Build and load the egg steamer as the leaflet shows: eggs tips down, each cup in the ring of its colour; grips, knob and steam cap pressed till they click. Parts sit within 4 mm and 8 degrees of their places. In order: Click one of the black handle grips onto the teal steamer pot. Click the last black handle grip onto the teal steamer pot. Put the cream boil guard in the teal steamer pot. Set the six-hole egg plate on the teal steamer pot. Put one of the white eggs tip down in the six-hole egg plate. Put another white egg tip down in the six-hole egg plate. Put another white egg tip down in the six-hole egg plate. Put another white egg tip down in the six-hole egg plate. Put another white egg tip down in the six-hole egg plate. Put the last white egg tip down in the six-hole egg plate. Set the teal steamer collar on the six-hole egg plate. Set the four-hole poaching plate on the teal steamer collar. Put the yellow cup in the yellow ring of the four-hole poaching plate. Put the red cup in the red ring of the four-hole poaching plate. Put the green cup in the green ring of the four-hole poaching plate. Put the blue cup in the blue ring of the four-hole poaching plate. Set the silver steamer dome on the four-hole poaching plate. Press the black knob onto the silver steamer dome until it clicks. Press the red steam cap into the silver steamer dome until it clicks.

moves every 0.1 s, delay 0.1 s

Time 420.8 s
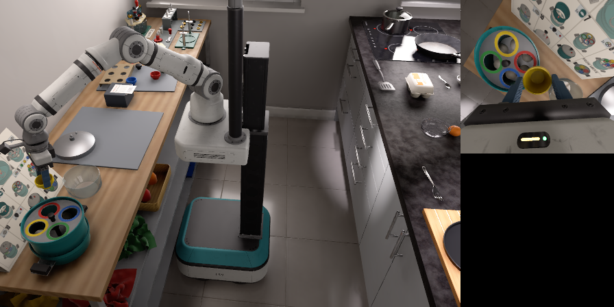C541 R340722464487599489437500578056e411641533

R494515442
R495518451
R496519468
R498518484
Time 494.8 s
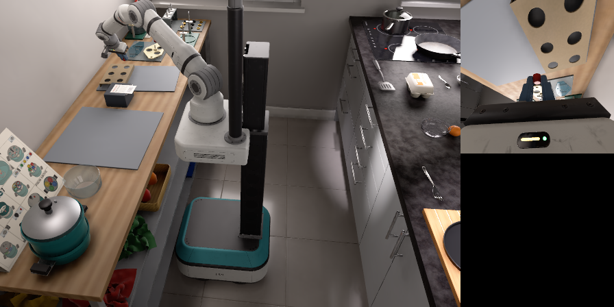C541 R350744727518586547407499537015e403650646

R502486433499520500500
R502487432500520499500
R502489432500521499500
R502489432499522500500
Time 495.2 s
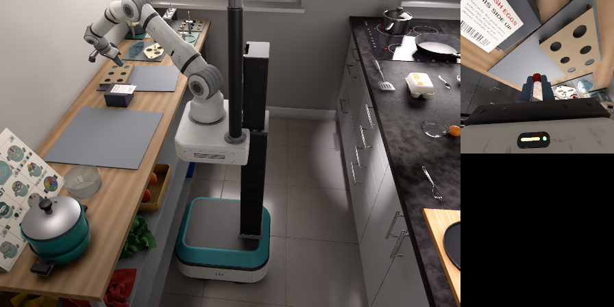C541 R351737698530586540421499562015e402639632

R502490432499522500500
R502490431499522500500
R501491430499523500500
R500492430499523500500
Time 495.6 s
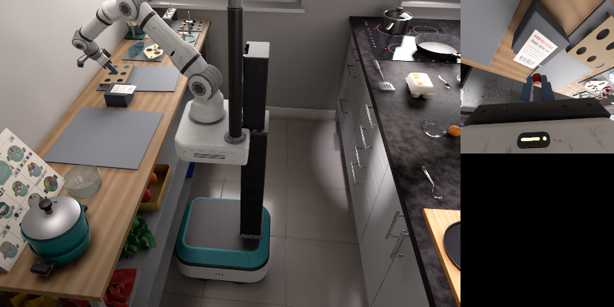C541 R353733668541587528445499583015e401633620

R500492430499523499500
R500492430499524499500
R500493430499524500500
R500493430499524500500
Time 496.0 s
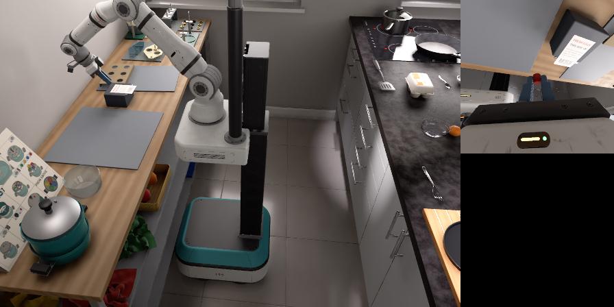C541 R353729634549587511481499598015e401628607

R500493429499524500500
R499494429499524500500
R498494429499524501500
R498495429499524501500
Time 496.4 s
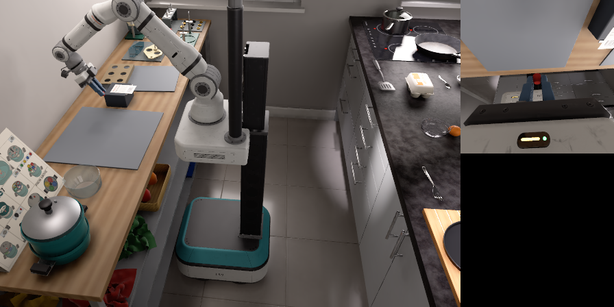C541 R354726604549587493516499599015e403625597

R498495429499524500500
R498495429499524500500
R497495430499523500500
R497495430499523501500
